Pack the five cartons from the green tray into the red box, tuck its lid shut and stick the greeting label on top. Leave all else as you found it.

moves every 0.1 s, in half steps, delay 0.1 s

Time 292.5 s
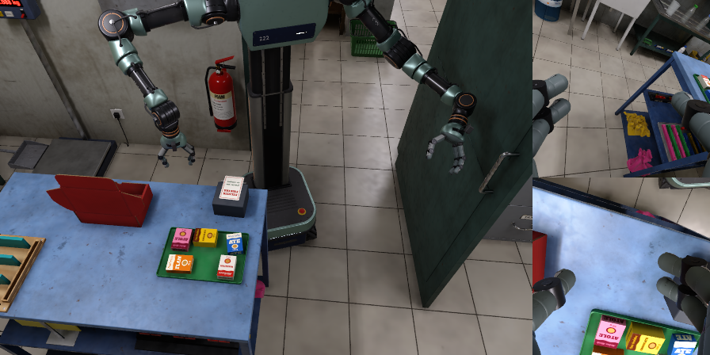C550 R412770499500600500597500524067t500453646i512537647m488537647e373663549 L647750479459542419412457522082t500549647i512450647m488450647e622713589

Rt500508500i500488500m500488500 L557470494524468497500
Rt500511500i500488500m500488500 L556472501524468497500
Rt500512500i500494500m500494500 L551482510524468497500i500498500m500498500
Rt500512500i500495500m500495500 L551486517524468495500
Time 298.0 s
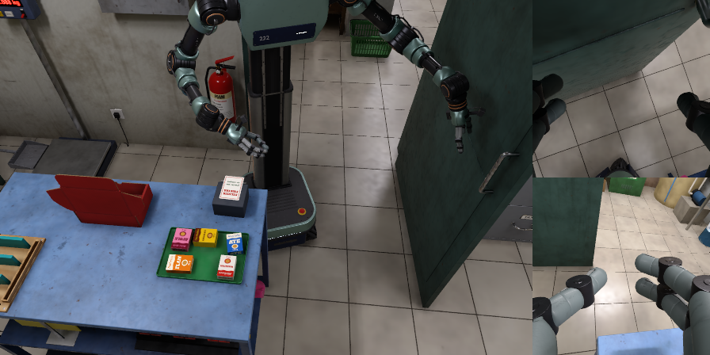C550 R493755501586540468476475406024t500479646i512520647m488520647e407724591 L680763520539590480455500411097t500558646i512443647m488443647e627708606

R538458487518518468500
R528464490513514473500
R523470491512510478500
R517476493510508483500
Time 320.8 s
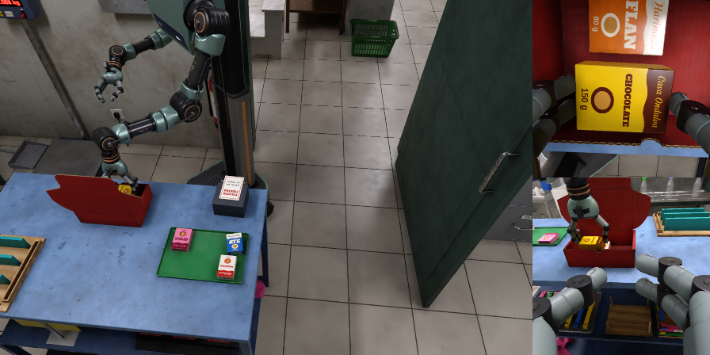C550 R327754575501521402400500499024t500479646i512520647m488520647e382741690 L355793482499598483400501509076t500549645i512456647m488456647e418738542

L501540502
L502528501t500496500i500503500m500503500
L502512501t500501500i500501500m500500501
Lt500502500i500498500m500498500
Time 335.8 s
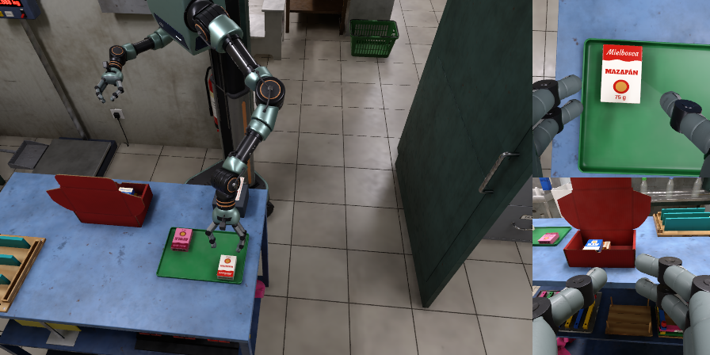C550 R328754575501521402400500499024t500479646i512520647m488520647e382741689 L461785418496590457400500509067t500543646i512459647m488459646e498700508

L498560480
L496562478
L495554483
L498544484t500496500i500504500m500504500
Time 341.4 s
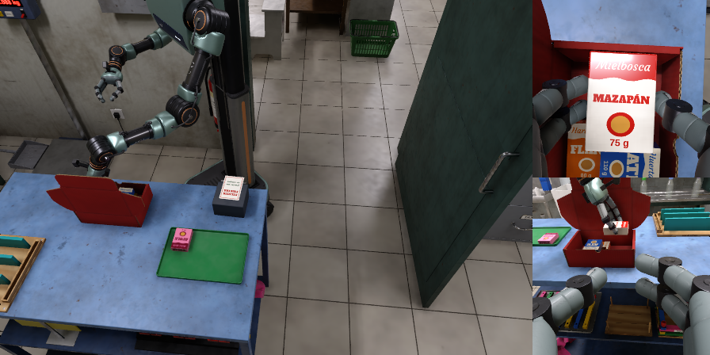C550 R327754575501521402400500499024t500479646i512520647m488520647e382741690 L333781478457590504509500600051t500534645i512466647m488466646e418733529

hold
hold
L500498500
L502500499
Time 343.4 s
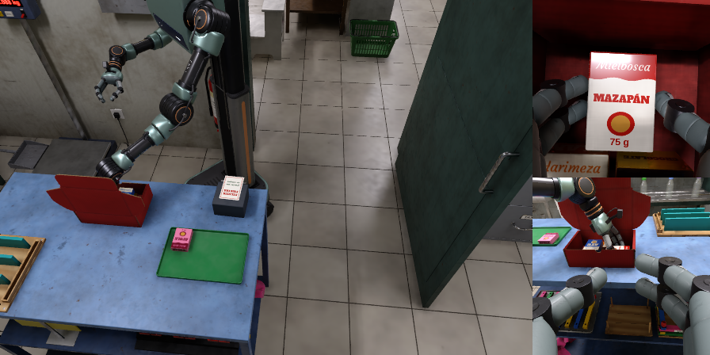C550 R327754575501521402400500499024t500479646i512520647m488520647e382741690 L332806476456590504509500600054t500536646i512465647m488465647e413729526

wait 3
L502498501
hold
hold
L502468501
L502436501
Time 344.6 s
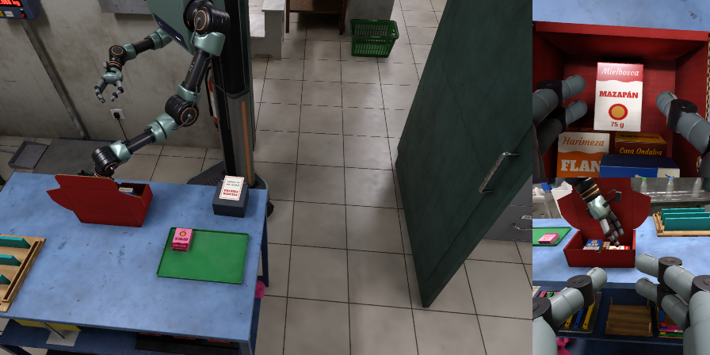C550 R327754575501521402400500499024t500479646i512520647m488520647e382741690 L333790477456590503508500600061t500540646i512462647m488462647e418733529

L585468499503466497500
L591482497503462497500
L593488496501462498500
L593490496501462498500
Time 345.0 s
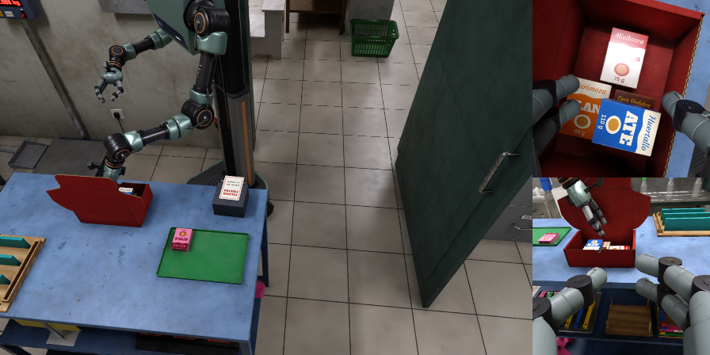C550 R327754575501521402400500499024t500479646i512520647m488520647e382741690 L349782477458591495486499599071t500544646i512457647m488456647e432739532

L592490495501462498500
L592490495503462497500
L590488495503462497500
L592490495503462497500
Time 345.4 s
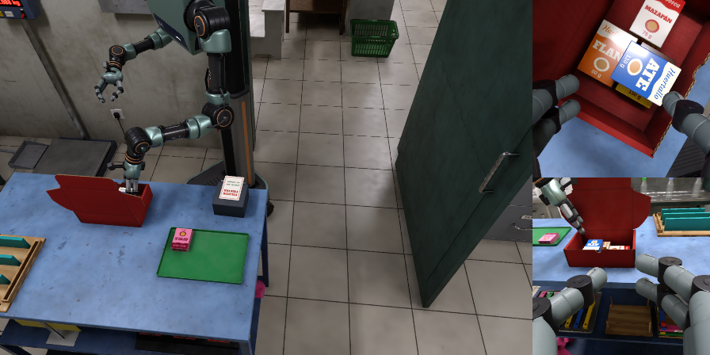C550 R327754575501521402400500499024t500479646i512520647m488520647e382741690 L368780475462591485460498592071t500545646i512457647m488456647e451742533

L593490496501462496500
L590490495501462496500
L593488496501462498500
L592488495503462497500
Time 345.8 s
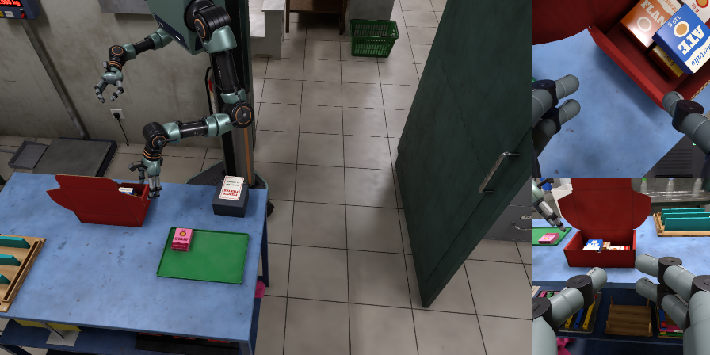C550 R328754575501521402400500499024t500479646i512520647m488520647e382741690 L386778474470593477437499578071t500545646i512457647m488456647e470738530

L590490495503462497500
L589490491501460498500
L581496485501460498500
L568500474503462497500
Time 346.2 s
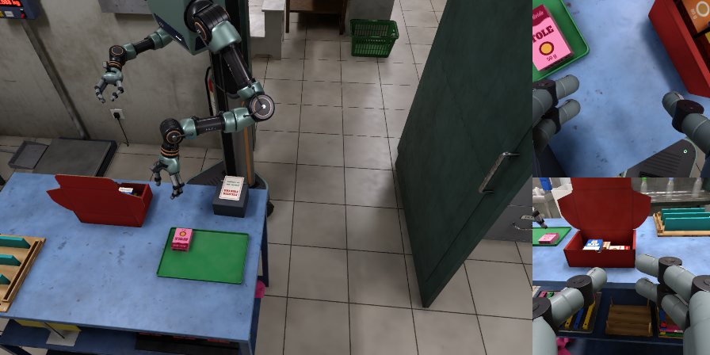C550 R328754575501521402400500499024t500479646i512520647m488520647e382741689 L405777472479593471418499558071t500545646i512457647m488456647e490724523

L548510457503462497500
L532518439501462498500
L515526423501460498500
L505530415502462499500
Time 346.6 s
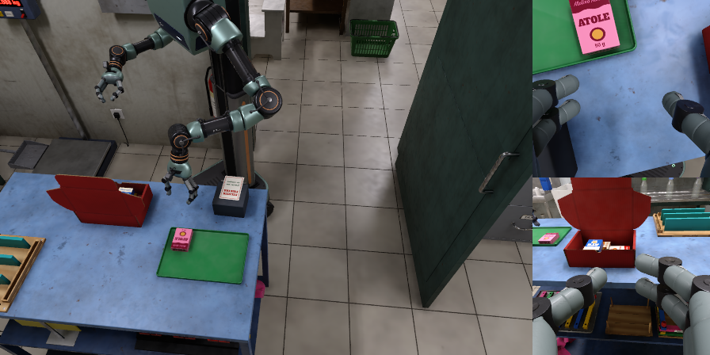C550 R328754575501521402400500499024t500479646i512520647m488520647e382741689 L416779464488594469406500534071t500545646i512457647m488456646e493717518

L499528425500468500500
L499522444499476498500
L498510471499488498500
hold
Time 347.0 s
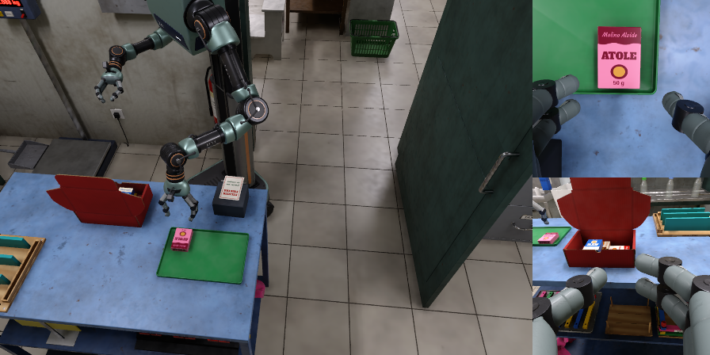C550 R327754575501521402400500499024t500479646i512520647m488520647e382741689 L417785448496595468401500511071t500545646i512457647m488456647e480726518

hold
hold
hold
hold
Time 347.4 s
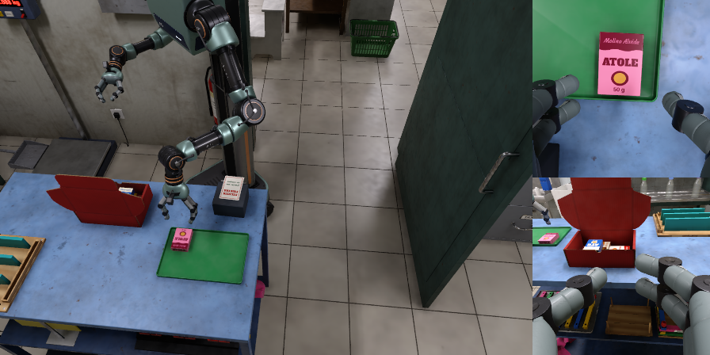C550 R328754575501521402400500499024t500479646i512520647m488520647e382741690 L417785447497595468400500510071t500545646i512457647m488456647e479727518

hold
hold
hold
L500520494
L499546484
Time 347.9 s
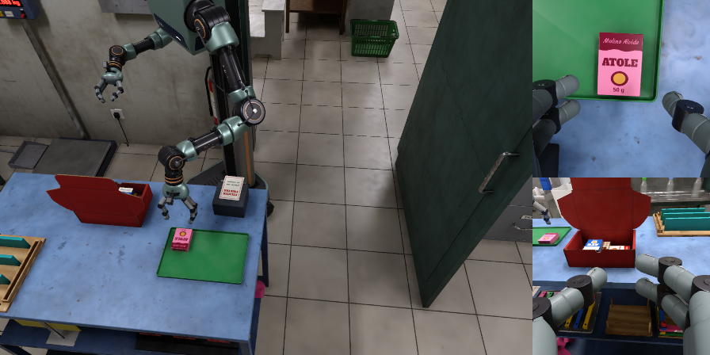C550 R328754575501521402400500499024t500479646i512520647m488520647e382741689 L417785447497595468400500510071t500545646i512457647m488456647e479727518

L498560478
L499562475
L500552479
L500544485t500496500i500504500m500504500
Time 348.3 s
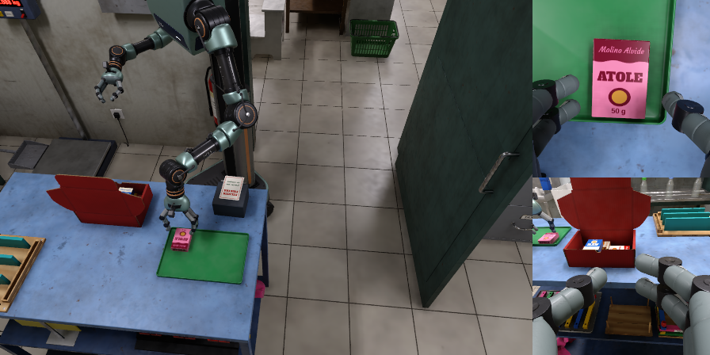C550 R327754575501521402400500499024t500479646i512520647m488520647e382741690 L416798442497595468400500510071t500545646i512457647m488456647e471731519

L501536487t500495500i500505500m500505500
L501532489t500495500m500505500
L500520494t500495500i500505500m500505500
Lt500495500i500505500m500505500
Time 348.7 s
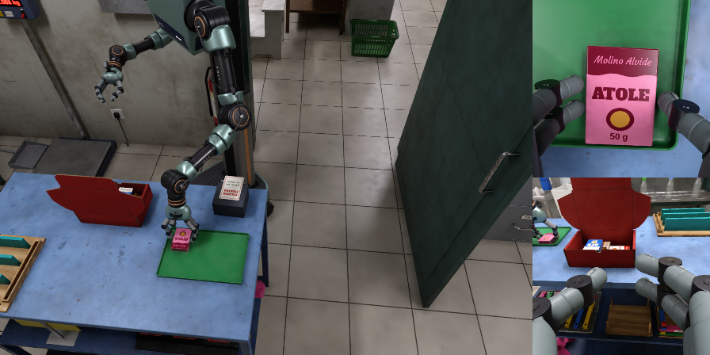C550 R328754575501521402400500499024t500479646i512520647m488520647e382741690 L416806439497595468400500510062t500540646i512461647m488461647e465733519

Lt500495500i500505500m500505500
Lt500500499i500500499m500501500
Lt500497499i500502499m500502499
Lt500493499i500505499m500504499
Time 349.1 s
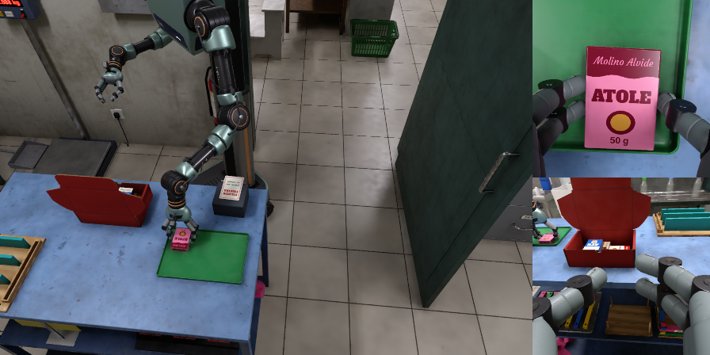C550 R328754575501521402400500499024t500479646i512520647m488520647e382741690 L416806439497595468400500510058t500538645i512463647m488463647e465733520

Lt500492499
Lm500505500
Li500506500
hold
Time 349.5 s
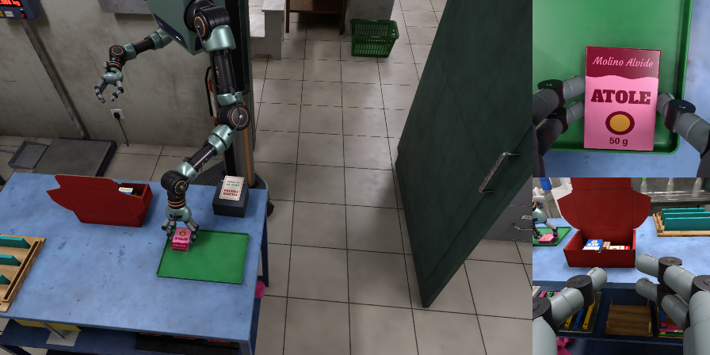C550 R328754575501521402400500499024t500479646i512520647m488520647e382741690 L416806439497595468400500510056t500537645i512464646m488464646e465733520

hold
hold
L501468502
L496440507500504500500
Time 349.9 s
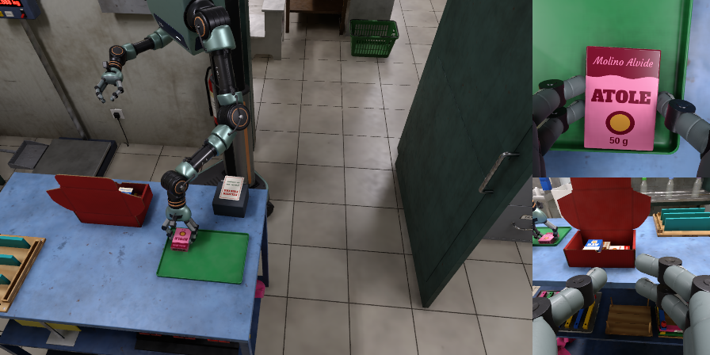C550 R328754575501521402400500499024t500479646i512520647m488520647e382741690 L416806439497595468400500510056t500537645i512464647m488464647e465733520

L483432528498516501500
L471446552500526500500
L463456567500534500500
L459462568500538500500
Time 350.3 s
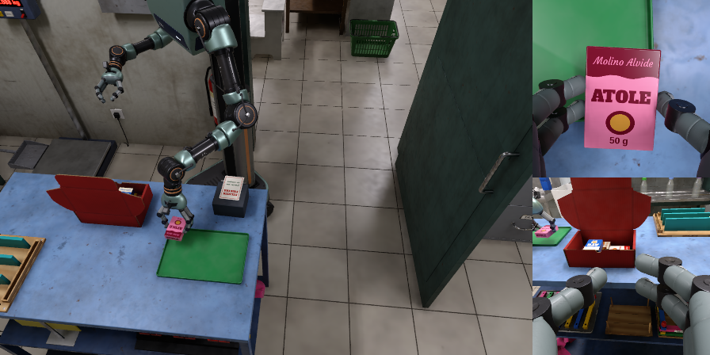C550 R328754575501521402400500499024t500479646i512520647m488520647e382741690 L412794445493595468403500522056t500537645i512464647m488464647e471731520

L459468568498538501500
L459468568501538502500
L459468568501538502500
L457468568500538500500
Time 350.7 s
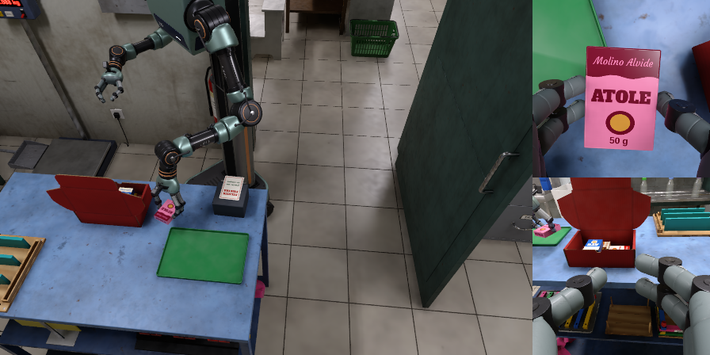C550 R327754575501521402400500499024t500479646i512520647m488520647e382741690 L403787459484594471412500548056t500537645i512464647m488464647e476733524

L453472561500538500500
L447474555500538500500
L439480542500538500500
L430486532500538500500
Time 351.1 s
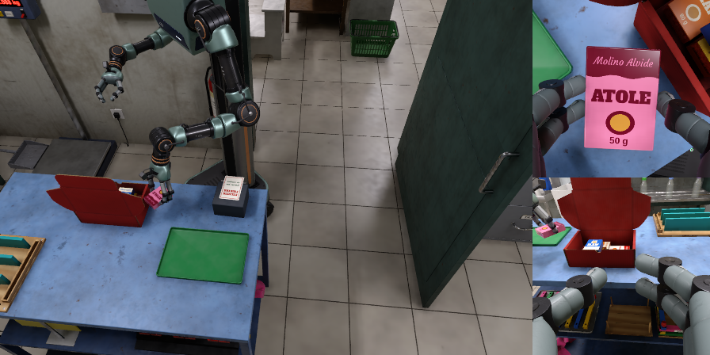C550 R328754575501521402400500499024t500479646i512520647m488520647e382741689 L393782471477594475428500569056t500537645i512464647m488464647e473736529

L421492521500538500500
L415498514500538500500
L409498509500538500500
L410498507500538500500
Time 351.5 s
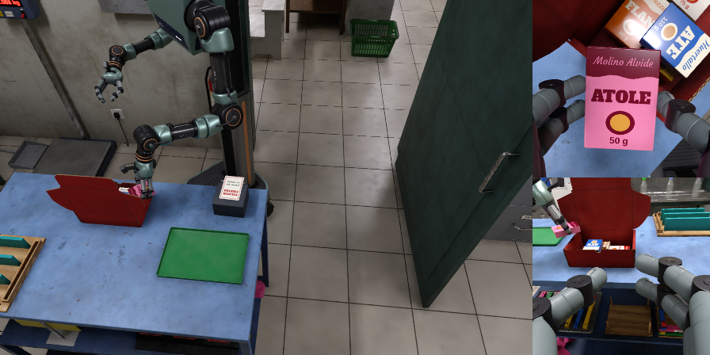C550 R327754575501521402400500499024t500479646i512520647m488520647e382741689 L376781475471594483450500586056t500537645i512464647m488464647e457741532

L410498507500538500500
L413500508500538500500
L411498509500538500500
L409498507500538500500
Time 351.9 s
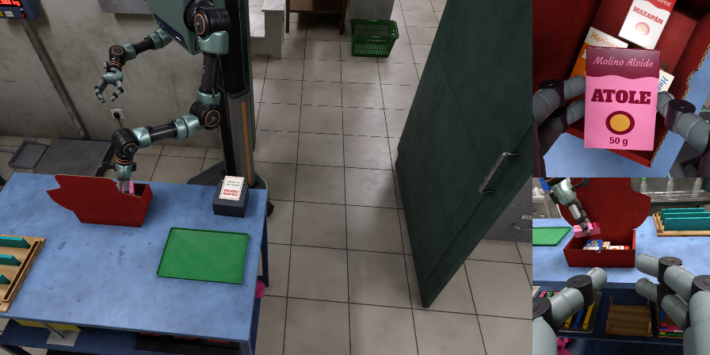C550 R327754575501521402400500499024t500479646i512520647m488520647e382741690 L357782476468594492475500597056t500537645i512464647m488464647e437741533

L408498505500538500500
L412498506500536500500
L429498506500530500500
L447498505500524500500
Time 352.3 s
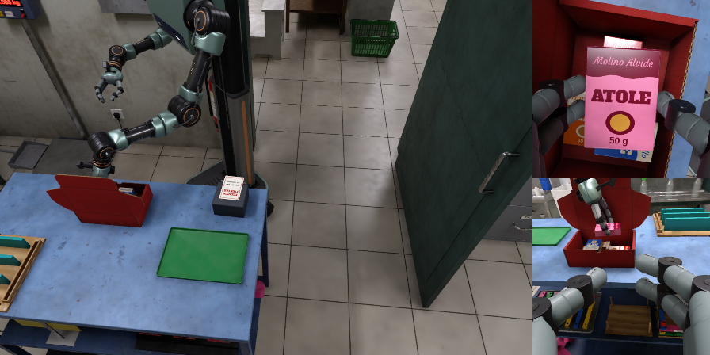C550 R327754575501521402400500499024t500479646i512520647m488520647e382741690 L338782478468595500501500600056t500537645i512464647m488464647e419734530

L472498504
hold
hold
hold
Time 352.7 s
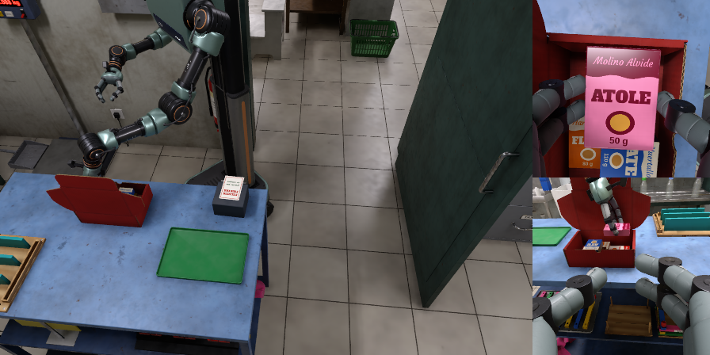C550 R327754575501521402400500499024t500479646i512520647m488520647e382741690 L333782478468595503509500600056t500537645i512464647m488464647e412729528

hold
hold
L504498499
L504498499
hold
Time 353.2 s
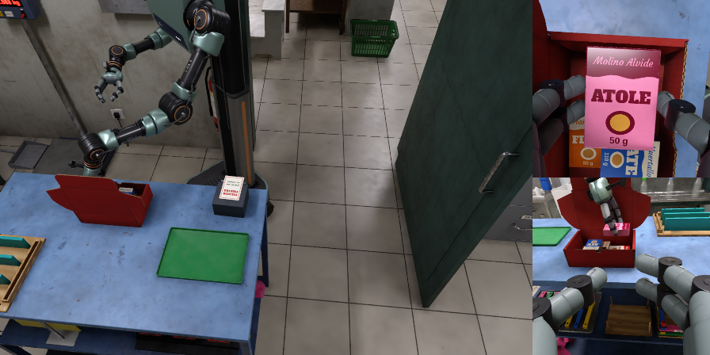C550 R327754575501521402400500499024t500479646i512520647m488520647e382741690 L333782478468595503509500600056t500537645i512464647m488464647e412729528

hold
L501526498
L501554496
L503566495
L501556496
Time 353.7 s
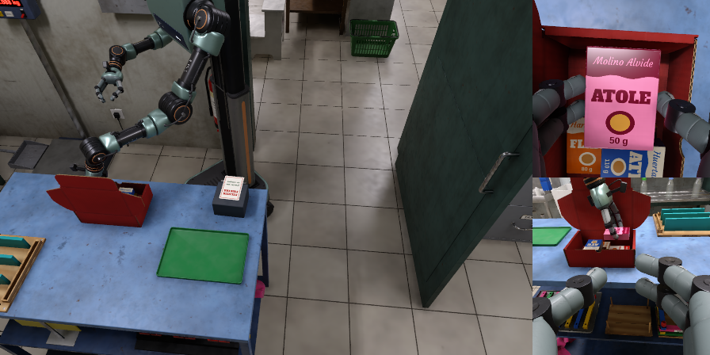C550 R327754575501521402400500499024t500479646i512520647m488520647e382741690 L333788477468595503509500600056t500537645i512464647m488464647e412729528

L501550498
L502540499t500495499i500504499m500504499
L502524501t500498500i500501500m500501500
L502506501t500501500i500499500m500499500
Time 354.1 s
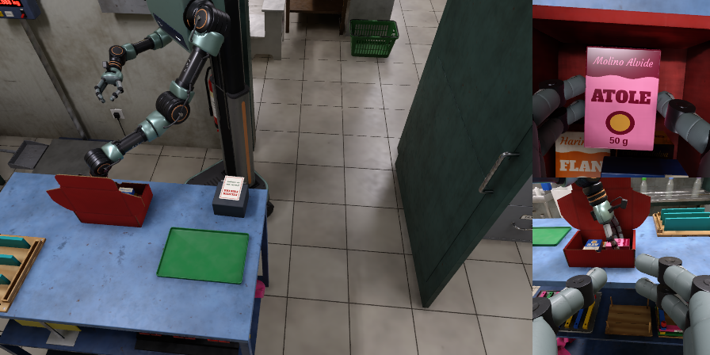C550 R327754575501521402400500499024t500479646i512520647m488520647e382741690 L333799476468595503509500600056t500537645i512464647m488464647e410727526

Lt500502500i500498500m500498500
L502498501t500503500i500497500m500496500
Lt500503500i500497500
Lm500498500
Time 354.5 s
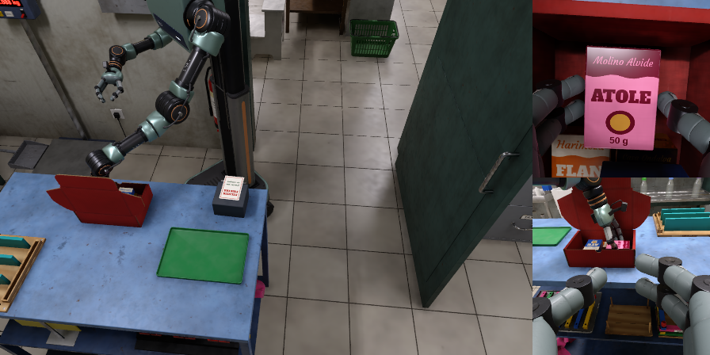C550 R327754575501521402400500499024t500479646i512520647m488520647e382741690 L333800476468595503508500600061t500540645i512461647m488461647e410727526

hold
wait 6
L501466504
L504434507
L518412513t500496500i500503500m500503500
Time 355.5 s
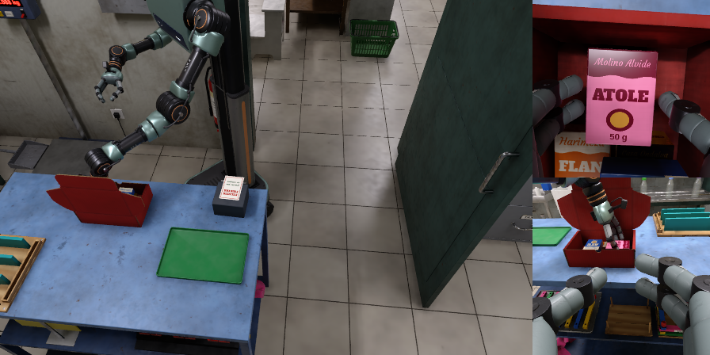C550 R327754575501521402400500499024t500479646i512520647m488520647e382741690 L333796476468595503509500600064t500541645i512460647m488460647e411727527

L539414520t500498500i500502500m500502500
L568432526t500496500i500503500m500503500
L590454531t500500501i500501500m500501500
L604468531t500501500
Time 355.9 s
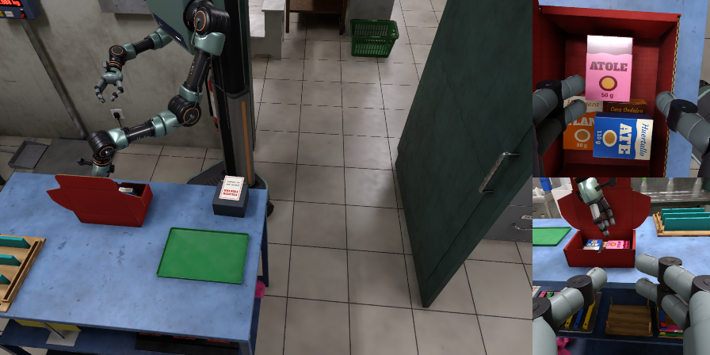C550 R327754575501521402400500499024t500479646i512520647m488520647e382741690 L343781481468595502508500600059t500538645i512462647m488462647e419734531

L609468531t500501500
L609470531
L602470531
L587474527
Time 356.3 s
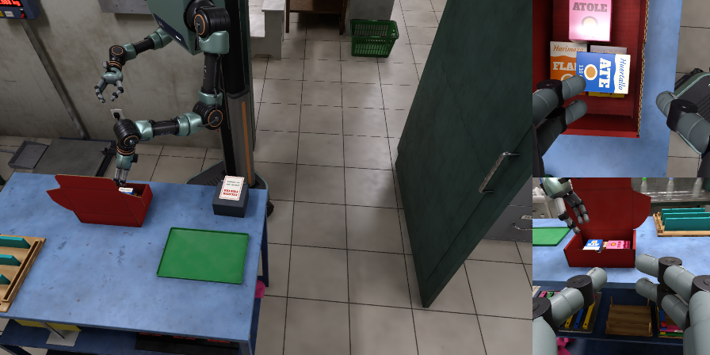C550 R328754575501521402400500499024t500479646i512520647m488520647e382741690 L364774487468595502508500600060t500539646i512462647m488462647e440741533

L566480521
L536490510
L514496504
L501498502500502500500
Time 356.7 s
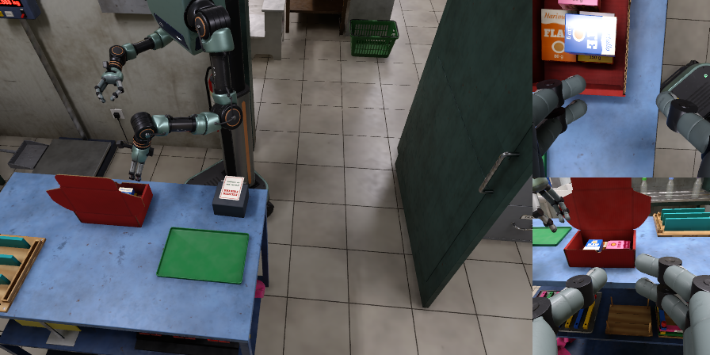C550 R328754575501521402400500499024t500479646i512520647m488520647e382741690 L376771490468595503508500600060t500539646i512462647m488462647e457741531

hold
hold
hold
B503498506
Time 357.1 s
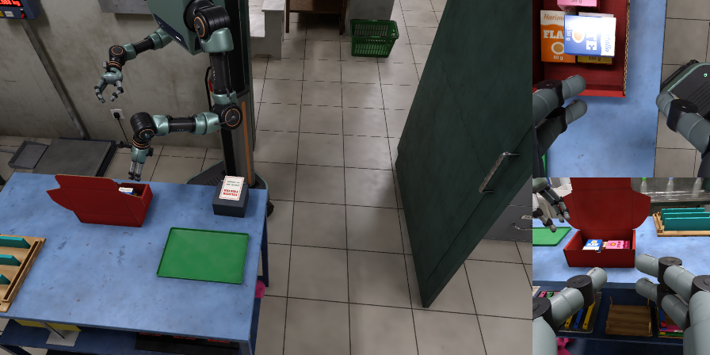C550 R327754575501521402400500499024t500479646i512520647m488520647e382741689 L375771490468595503509500600060t500539646i512462647m488462647e457741531

B508494516
B514488528
B519483539
B525479550
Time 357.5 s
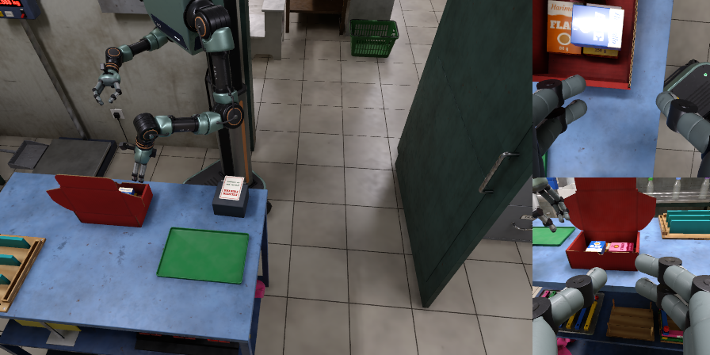C550 R326754570506521402400500494024t500479646i512520647m488520647e376741688 L379771488467594501504500600060t500539646i512462647m488462647e457741532

B529476560
B533474567
B537471575
B540470579
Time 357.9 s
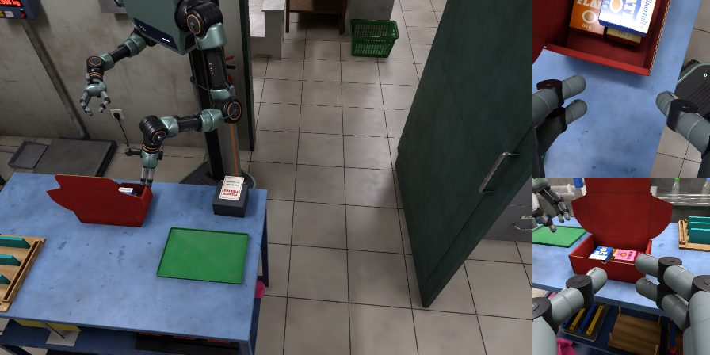C550 R320754553523521405403500476024t500479646i512520647m488520647e351741678 L386771481468595495486500599060t500539646i512462647m488462647e456741538

B542468583
B541469581
B541469582
B539470578
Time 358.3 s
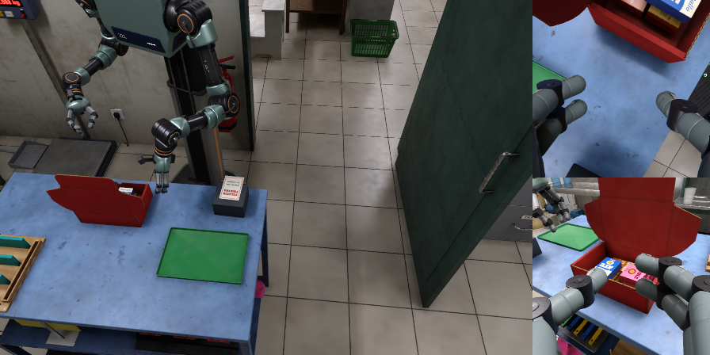C550 R317754528545521413411500454024t500479646i512520647m488520647e319741658 L398771474470595488463500593060t500539646i512462647m488462647e453741546

B537471574
B534473568
B531476562
B526480552
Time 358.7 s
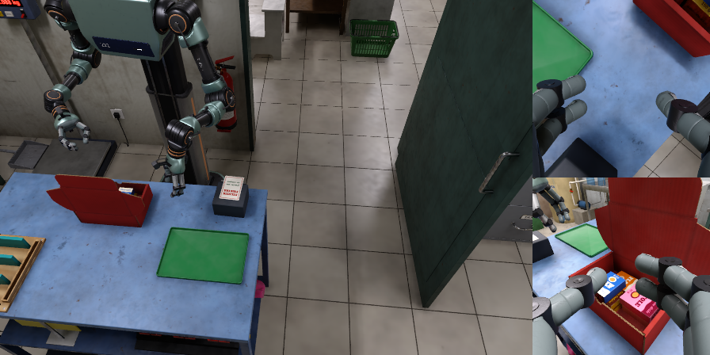C550 R320754506562521424423500437024t500479646i512520647m488520647e294741633 L410771470473595482445500583060t500539646i512462647m488462647e449741552

B520483543
B515487532
B509492520
hold
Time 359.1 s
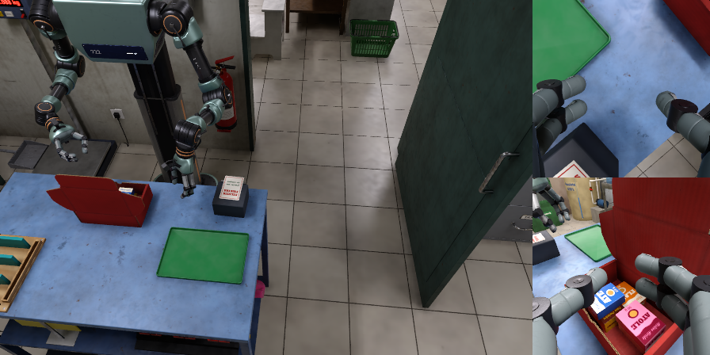C550 R323754495570521432430500428024t500479646i512520647m488520647e282741616 L417771469475595479436500577060t500539646i512462647m488462647e447741556

hold
hold
hold
hold
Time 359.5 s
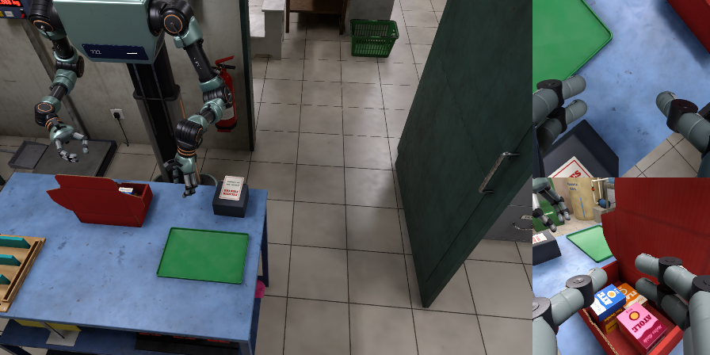C550 R324754495571521432431500428024t500479646i512520647m488520647e281741614 L419771470475595479435500576060t500539646i512462647m488462647e446741556

hold
hold
hold
hold
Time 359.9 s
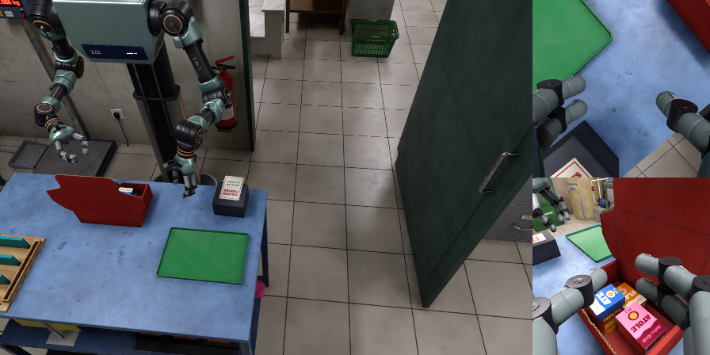C550 R324754494571521432431500428024t500479646i512520647m488520647e281741614 L418771469475595479435500576060t500539646i512462647m488462647e446741556

hold
R496496501500498500500 L498496501t500499500i500501500m500501500
R478484496499490496500 L491492496496506509500t500491500i500509500m500509500
R457472489496480495500 L481486493493512519500t500488500i500512500m500512500
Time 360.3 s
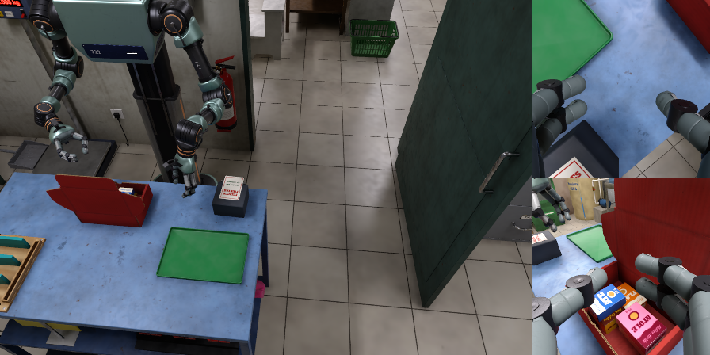C550 R324754495571521433432500427024t500479646i512520647m488520647e280741614 L418771469475594479436500576058t500538646i512463647m488463647e446741556

R443462481493472491500 L474480491491516527500t500488500i500512500m500512500
R438460472495466491500 L470476488490518532500t500492500m500508500
R446466457495464489500 L469474486489518534500t500496499i500504499m500503499
R462478440493466490500 L469476486488518532500t500497500i500504500m500503500
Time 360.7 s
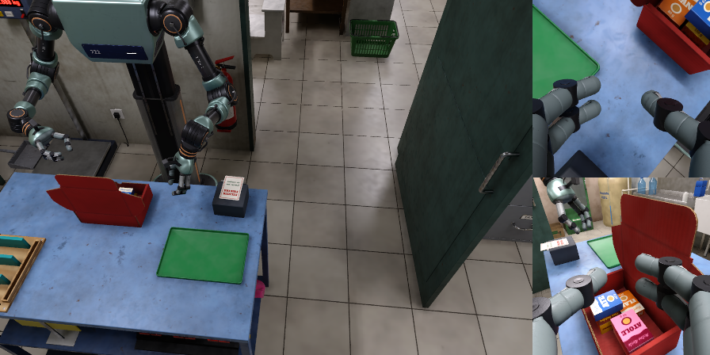C550 R312747490585515449449501414024t500479646i512520647m488520647e260736602 L412767467454586477446493584033t500525646i512475647m488475647e451738555

R481490424493466490500 L471478487488518532500t500498500i500502500m500501500
R490498415493466491500 L473478487488518532500t500495499i500504499m500504499
R497502418495468491500 L474478489490518530500t500499500i500501500m500501500
R496504426496470493500 L474480491491516527500t500497499i500503499m500503499
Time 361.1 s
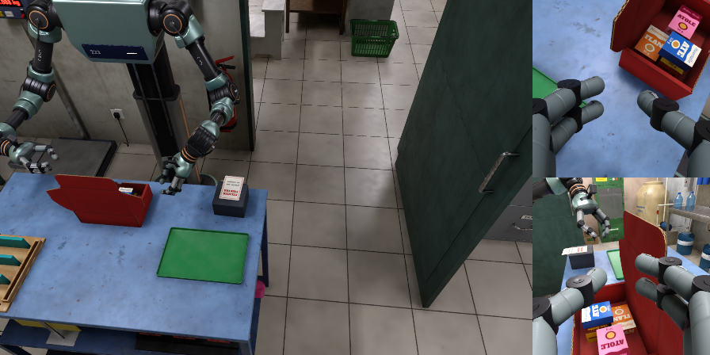C550 R308745474596506471471500404024t500479646i512520647m488520647e264739574 L405762464433571478459489591026t500522645i512479646m488478646e454736554

R496504437496474495500 L474480491491514527500t500501500i500499500m500499500
R494502443496478495500 L472478489490516530500t500497500i500502500m500502500
R498500457497482497500 L470478488488518532500t500495499i500504500m500503500
L467478487488520532500i500504499
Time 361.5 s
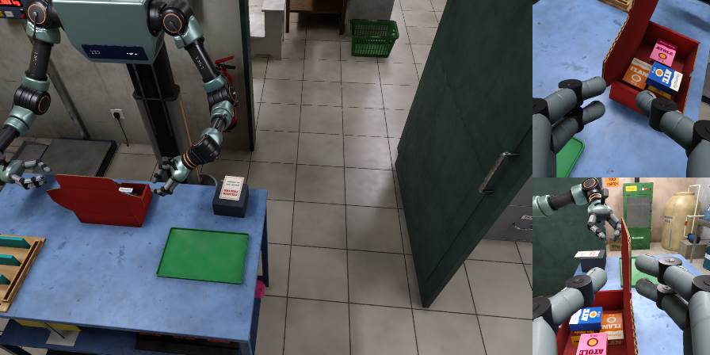C550 R307746461599500488489498401024t500479646i512520647m488520647e271733546 L399758461418555483472488595024t500520645i512480646m488479646e453736551

R501498496 L467478487488520532500t500502501i500499501m500500501
L468476488488518532500i500498501
L466476489488518532500
L465476487488520532500
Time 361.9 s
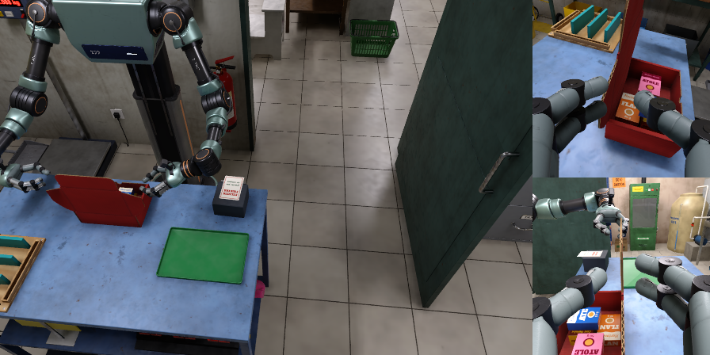C550 R308746460600500491491497400024t500479646i512520647m488520647e272729540 L393753458406533491487491599023t500520645i512481647m488480647e447736544

L466476485488520532500
L466478483488518532500
L469480486490516530500
L473482491493514525500
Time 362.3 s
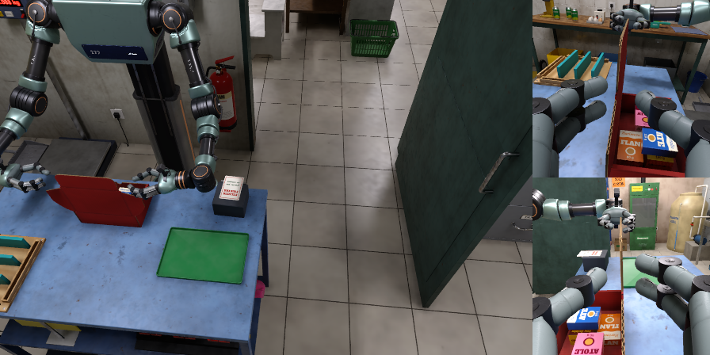C550 R307746459600500491491498400024t500479646i512520647m488520647e272729540 L385748454401510502502498600023t500521646i512480647m488480647e439734534

L480484495495512518500
hold
hold
hold
